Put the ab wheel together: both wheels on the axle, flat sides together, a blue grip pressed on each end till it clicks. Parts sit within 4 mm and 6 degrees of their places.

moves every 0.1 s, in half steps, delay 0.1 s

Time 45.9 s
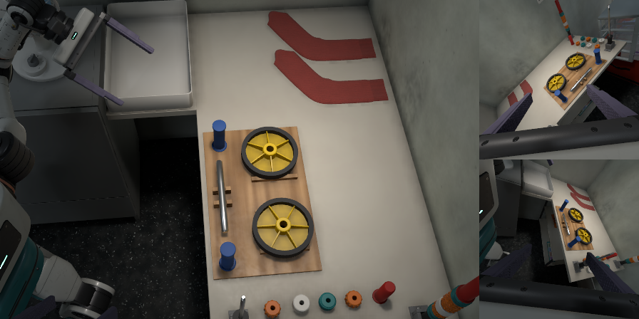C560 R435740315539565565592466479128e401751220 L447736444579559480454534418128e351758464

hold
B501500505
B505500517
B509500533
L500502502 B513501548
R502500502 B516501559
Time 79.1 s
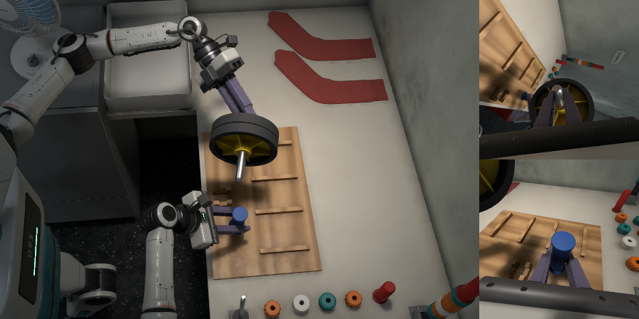C560 R511802383570566527523515404031e464758292 L514759428555541427554416494018e404747470

R485434456548530525500
R488436462548530525500
R491438469548532525500
R491442475549532527500
R492444482550530526500
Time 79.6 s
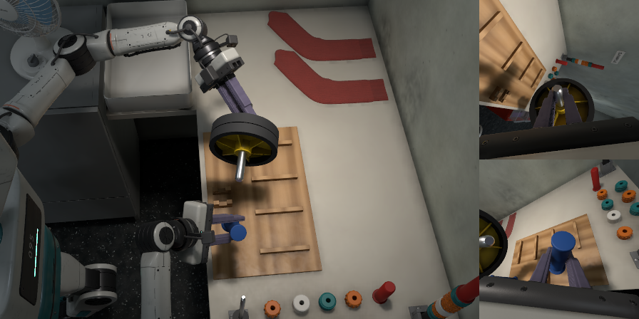C560 R508784373564567538487557419031e465760276 L514759428555541427554416494018e404748470

R495446487548530525500
R497448493548530525500
R498450500548530525500
R501454504548532525500
R502454511548532525500
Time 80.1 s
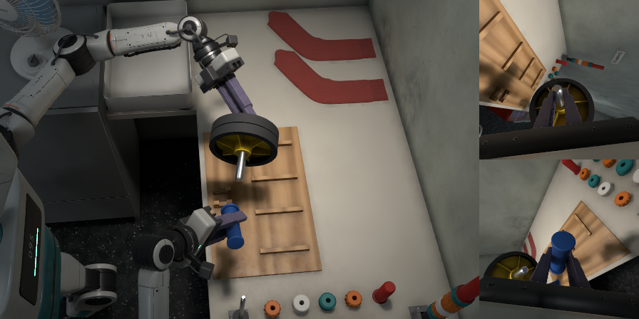C560 R507770371560562550452578461031e463766272 L514759428555541427554416494018e404748470

R504460517548530523500e494520517
R506466520545526520500
R504474517533520516500
R504482511520512511500
R501490506509506504500
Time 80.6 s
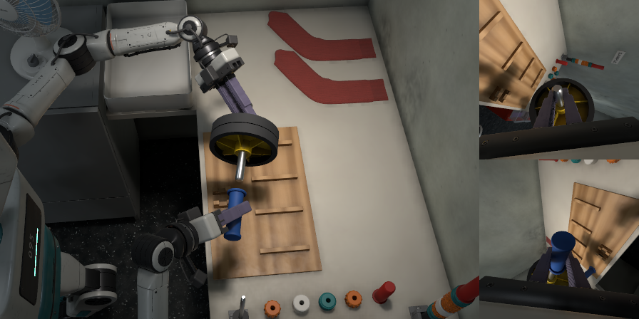C560 R508761375562553558432573505031e462771276 L514759428555541427554416494018e404748470

hold
hold
R500500498500500500500
R500500500
R500500510
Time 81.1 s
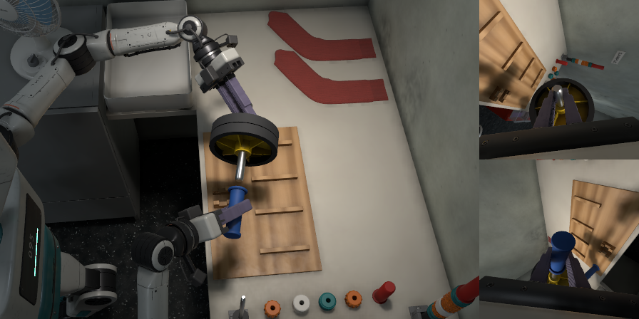C560 R509761376562553558431572508031e462772278 L514759428555541427554416494018e404748470

R500502520
R501500525
R500500527
R502498529
R502498535
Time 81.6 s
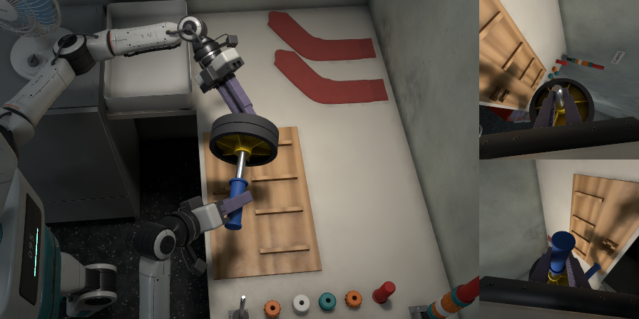C560 R509761382562553558431572508031e462771282 L514759428555541427554416494018e404748470

R504498546
R506498557
R506498557
R504498548 L498494498
R502498535 L498494491
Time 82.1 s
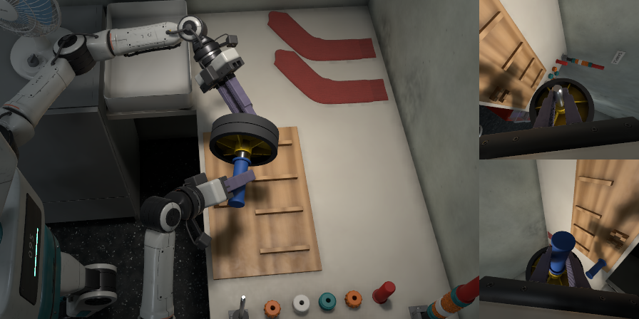C560 R511761395562553558431572508031e462768293 L514759429555541427554416494018e404748470

R502498527 L497494485
R499498524 L495496478
R498498526 L493496466
R495498530 L495496458
R493498529 L494496456
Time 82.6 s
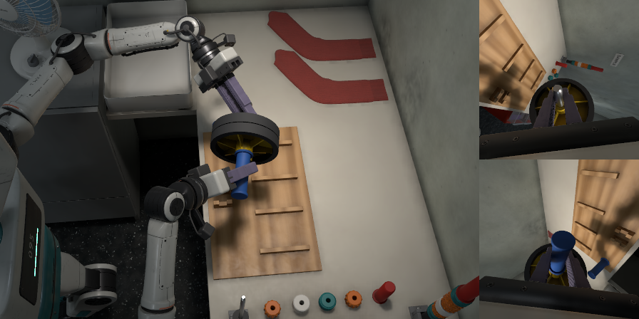C560 R512761399562553558431572507031e461766298 L515759429557541429554416495018e403748470

R491498521 L496496464
R490496508 L496496474
R490498498 L497496485
R492498492 L500496498
R494498492 L501496504
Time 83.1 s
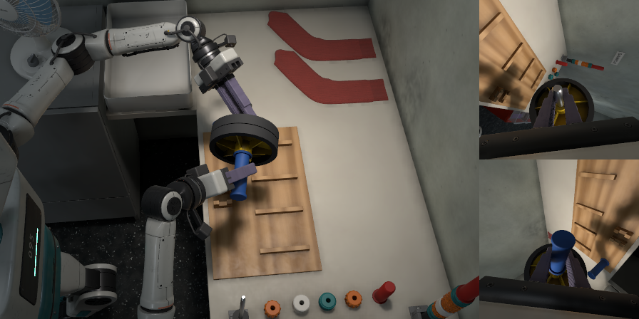C560 R511761398563553556431572508031e461766298 L514759428555541428554416493018e403748470

R497498495 L500496508
hold
hold
L501498506498500502526
hold
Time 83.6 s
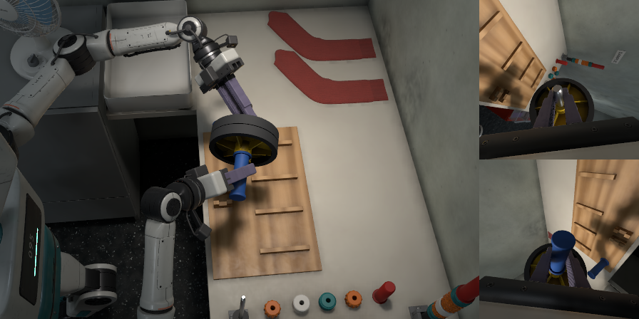C560 R511761398563553557431572508031e461767298 L514759428555541427554416493018e404748470

hold
hold
hold
L498502502498500502500
L496502501
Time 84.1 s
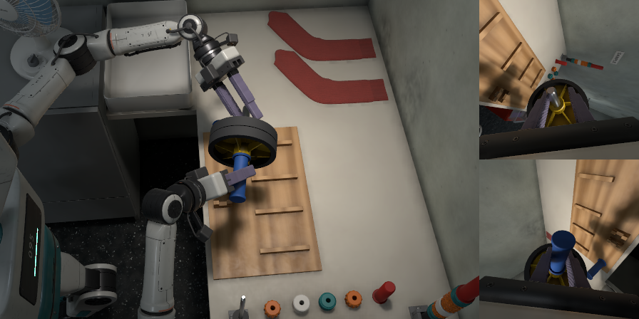C560 R511762398562554557431572506031e461767297 L515758429555540427554416494044e405748470

L490498510
L483490521502500500500
L468480532508500500500
L454470539516498502500
R498496498 L442466532530494503500
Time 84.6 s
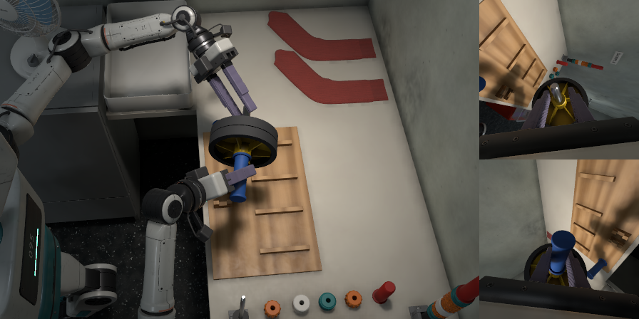C560 R511761398562554557431572506031e461767297 L509755434555543429554417491044e402747471

R502500492504498499500e502506484 L435466524543492501514
R505504487504494499500e504506474 L437474517553492502500
R508506483502492498500 L444486514556490504500
R511512478502490498500 L452500512556488504500
R510512474504488499500 L457512511557490503500
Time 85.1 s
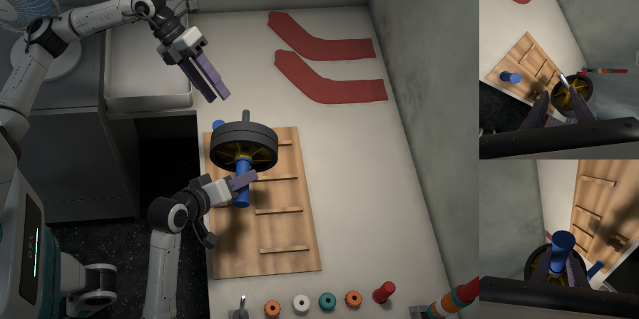C560 R513764395559554560431573502031e462767293 L493749440559570460558429461057e389739475

R512514472504488499500 L463526508559490503500
R512516472502490500500 L472538508558490505500
R512514476502492500500 L478550505558490505500
R508510481504492499500 L485558505556490504500
R505506487504494499500 L491570502556490504500e539496490
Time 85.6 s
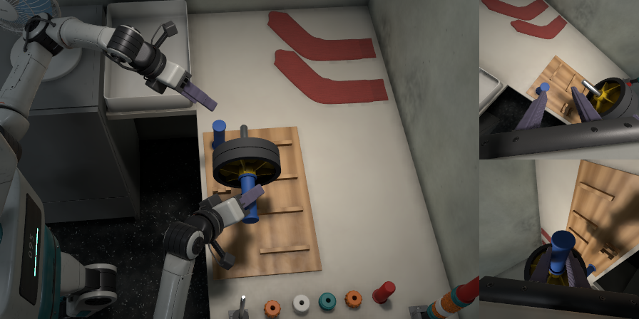C560 R516769388552554566431573494031e462771283 L485759442558581509565460435058e389736475

R504502493 L498580500555490502500
R500498498504498501500 L505584497551490501500
L507586495547492502500
L507566495534494502500
L505542497522496501500
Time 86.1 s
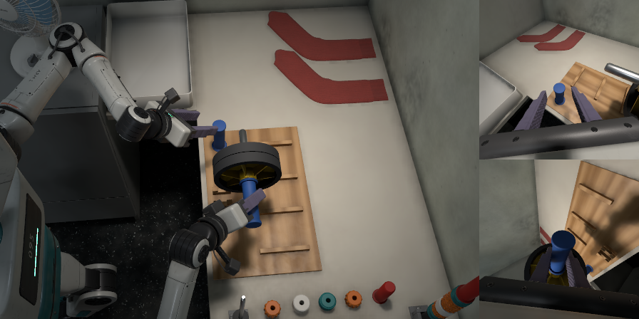C560 R517770386550555567432573492031e461772280 L486781442553568550572495431058e404739470

R498494500 L500520498512498501500
hold
hold
hold
hold
hold
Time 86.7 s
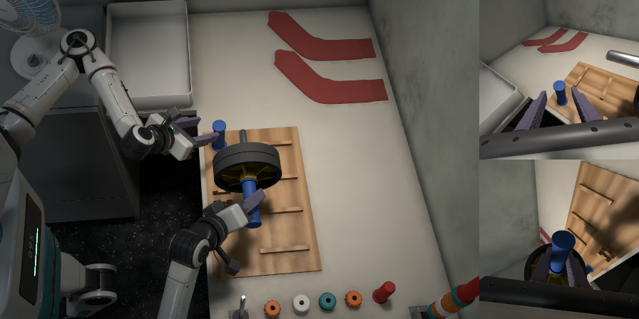C560 R517770386550554567432573493031e461772280 L486785442553564556573500431058e410741467

hold
R500494502
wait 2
R498494500
L500502500
L505516505
L510536510
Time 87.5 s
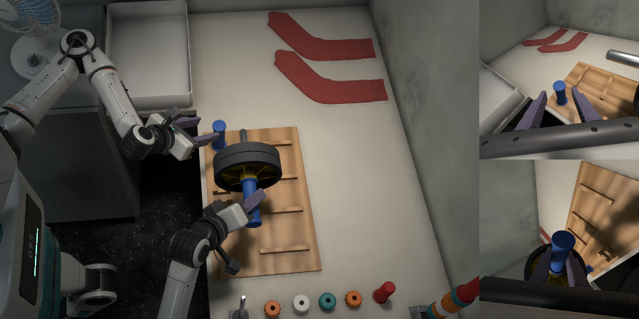C560 R517770387550554567432573493031e462772281 L486786442553564556573500431058e410742467

L514556518
L520570521
L521574523e500522498
L521570523e500520498
R498494500 L523556526e500516498
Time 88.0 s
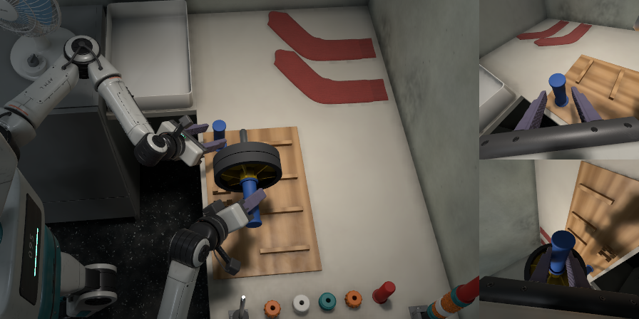C560 R517770386550554567432573493031e462772281 L491803447552564556573500432058e410747467

L523542526
L518526520
L511514513500500500460
L507504506500500500460
L503502503500500500460
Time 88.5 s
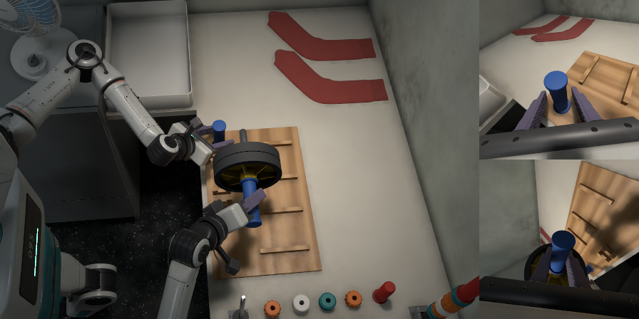C560 R517770387550554567432573493031e462772281 L497812453552564556573500432058e410750467

hold
L498500500500500500460
hold
hold
L500498500
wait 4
L498496498
hold
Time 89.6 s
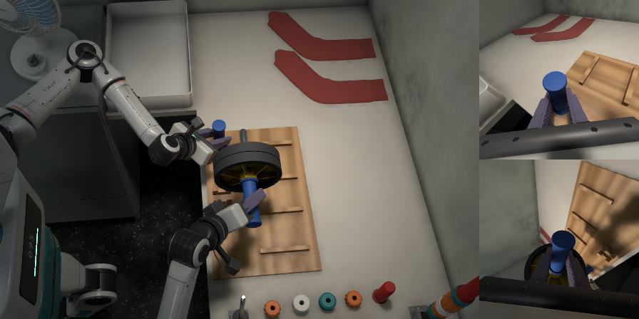C560 R517770386550554567432573493031e462772281 L497812453552564556573500432030e410751467

hold
hold
L500490502498500500500
L502478502496500499500
L506462510485498501500
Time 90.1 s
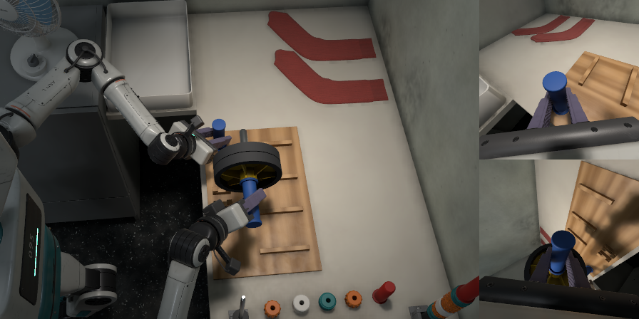C560 R517770387550554567432573493031e462772281 L497811453552565555573500432030e410750467

L513450517471496502500
L519442523456494502500
L523440524446492502500
L523442517440492501500
L521444509440492501500
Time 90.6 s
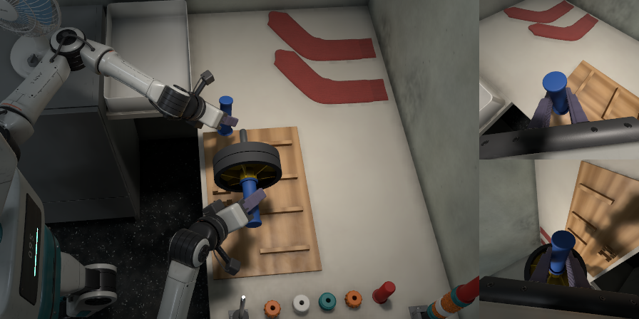C560 R517770386550554567432573493031e462772281 L502796458548582531577477440030e403744471

L520446500440492501500
L520448492440492501500
L516450483440492501500
L514452474440490501500e512494494
L511456468440490501500e512494494
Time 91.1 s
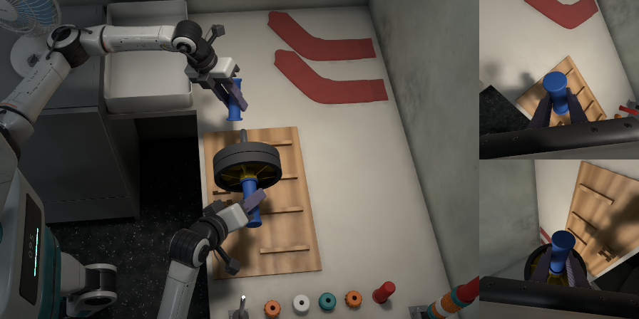C560 R517770386550554567432573493031e462772280 L507782457547587485581451468030e402742471

L509458461440492501500e515504495
L506462456442492501500e513514497
L504466454446492502500e507514497
L502474462459494501500
L502482474473498500500
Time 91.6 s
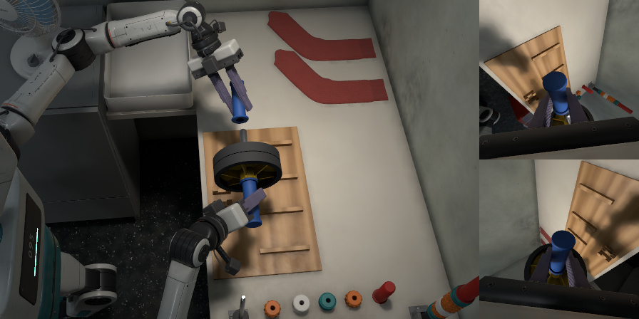C560 R517770387550554567432573493031e462772280 L509772446548569446583445503030e405743470

L501492488487498501500
L499496496496500499500
hold
L498500500500500500500
L500500498
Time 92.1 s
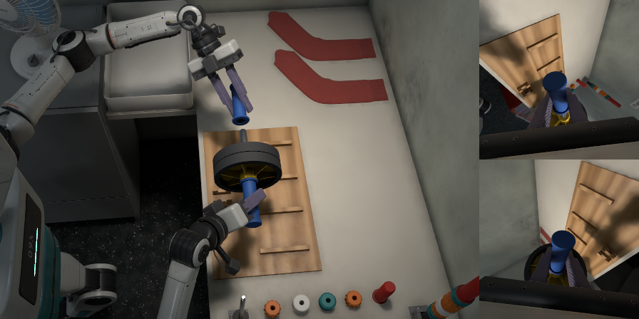C560 R517770387550554567432573493031e461772280 L510770444549564440583445509030e405745470

L503504488
L505506477
L504506472
L502502472
L500498471
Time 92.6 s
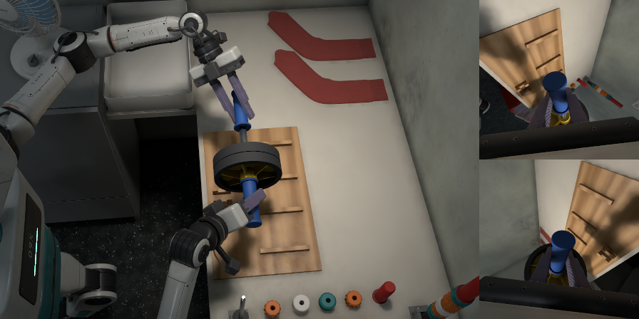C560 R517770386550554567432573493031e461772280 L511772439548564440583446509030e405745470

L502498466
L505498450
L506498438
L505498442
L503496449
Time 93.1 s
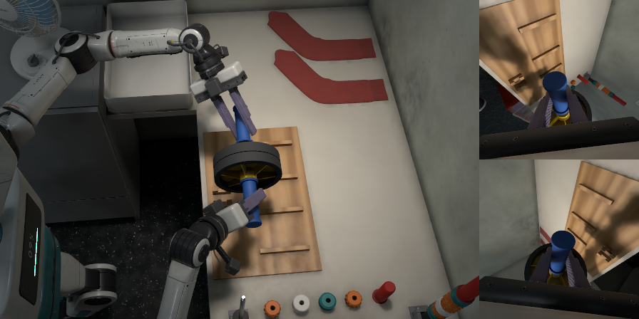C560 R517770386550555567432572492031e462772280 L512772426548564441583446509030e406746469

R498494508 L502498462498502500500
R496496516 L501498469
R495494521 L500498471
R492494527 L500496463
R491494533 L499496459
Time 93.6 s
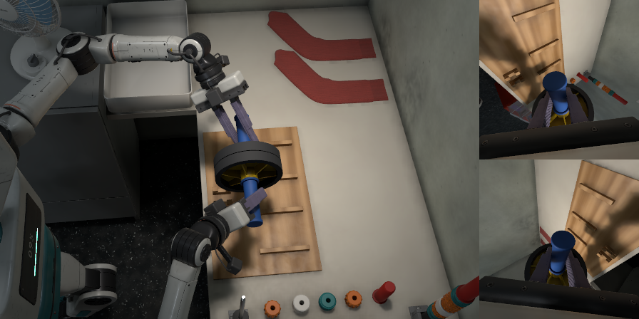C560 R517770387550555567431572492031e462772281 L513772421549564441583445510030e407746469

L499496459
R488492524 L497498467
R489492514 L495498476
R491492504 L494498488
R495494497 L496500501
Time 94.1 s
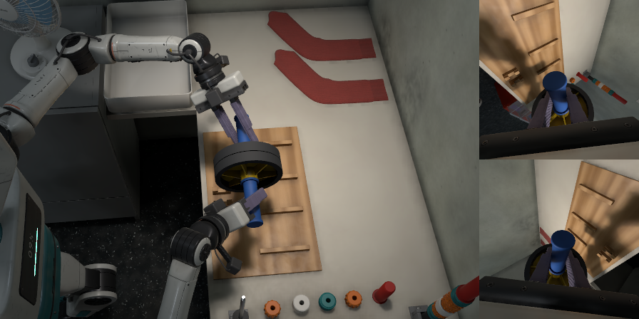C560 R517770387550555567431572492031e462772281 L513771420549564441583445510030e407746469

R497494495 L497500503
hold
hold
R500502510 L499508514
R500512527 L500518527502500500500
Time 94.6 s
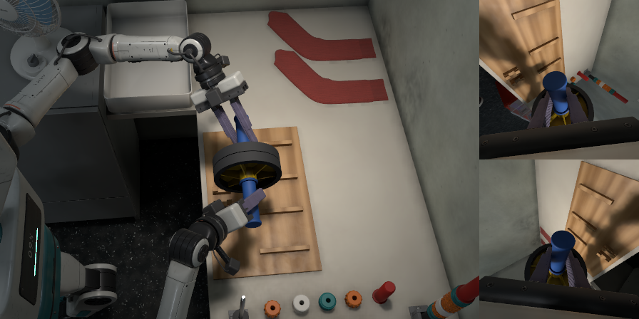C560 R517770386551554567432573492031e461772281 L512771420548564440583446509030e407746469

R500526547 L500530547
R500536562506500499500 L500540562
R500544572 L502548572
R502546574506500499500 L502550574502500498500
R502546574 L502550574
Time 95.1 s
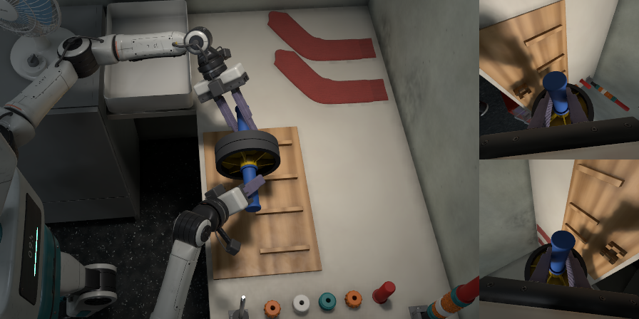C560 R517780402551554567432573493031e459775291 L513782436548564440584446509030e407749469

R502546572 L503550570502500500500
R501548558506500501500e488502542 L501552558
R499550541e490508528 L499554539
R500548520e488518516 L500552520502500498500
R498544508506500499500e488524506 L499548506
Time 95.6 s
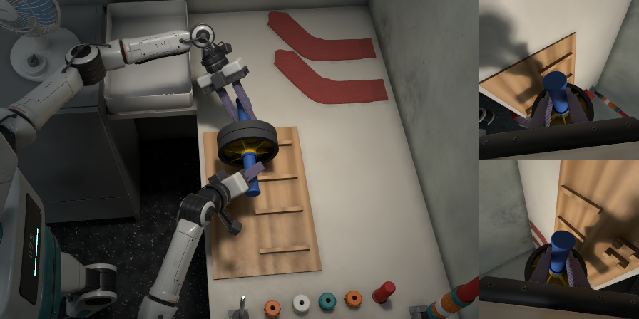C560 R518795418550554568431572493031e455776304 L514797451548565441584446509030e410753466

R498532502e492520500 L500538500502500500500
R498520500e496514501 L498526500
R498510500e498508502 L498514500
R498502502e500506502 L498508500
R498498500e500506502
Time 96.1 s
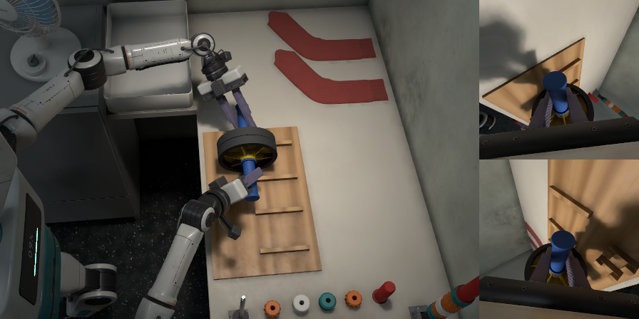C560 R518803418550553568432573494031e453780305 L514804452548565441583446508030e411757465

Re500504502
R500498500
hold
hold
R500500502500500500535 L500502500502500500536
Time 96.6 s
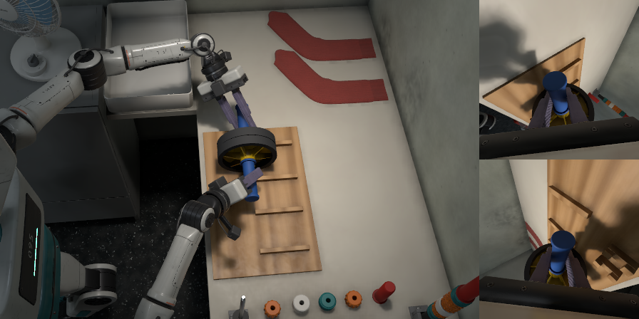C560 R518803418551553568432573494031e453780305 L514804452548565441583445508030e411757465

hold
R500500500
hold
hold
hold
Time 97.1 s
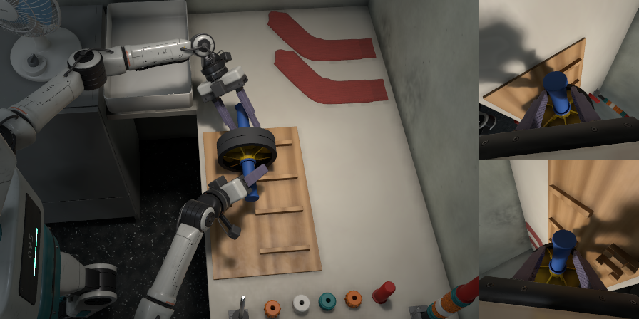C560 R518803418550553568432573494066e453780305 L514805451548565441584446508065e411757465

L500498502
R495496493 L494492507
R489488483 L489484514
R479478473 L481472522
R473470463 L475460529
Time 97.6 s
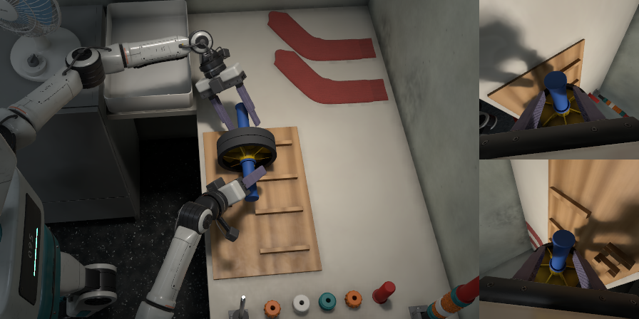C560 R517802417551553568432573494066e453781303 L512803453548565442584446508066e410756466

R472456461 L472448533
R473446463 L474438533
R476436468 L477432528
R479434473 L481430522
R486448480 L486444517
